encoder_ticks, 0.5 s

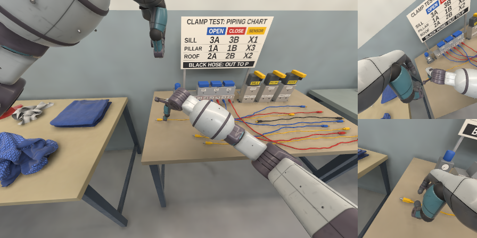R joints 82 23 -54 94 31 -73 65, 850 39 34, 6 33 -94, 100 -8 3, 13, tips 24 35 133, 26 82 135, 9 54 93. L joints 122 29 -55 113 67 -115 70, 655 22 429, 0 0 -100, -100 0 0, 13, tips 24 -34 133, 26 -81 135, 8 -55 93. Torso joints 418. Base. Head -4 40. Camera 228 -6 529, 76 -5 -64, -7 -100 0
2976,2311,1434,3120,2401,1218,2789,13,24,35,133,26,82,135,9,54,93,3433,2373,1417,3334,2810,740,2846,13,24,-34,133,26,-81,135,8,-55,93,418,0,0,2048,2002,2503

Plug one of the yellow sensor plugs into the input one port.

2969,2293,1411,3092,2404,1266,2759,13,24,35,134,25,82,135,9,55,92,3433,2372,1416,3334,2809,740,2847,13,24,-34,134,26,-81,135,8,-55,93,418,0,0,2048,2002,2503
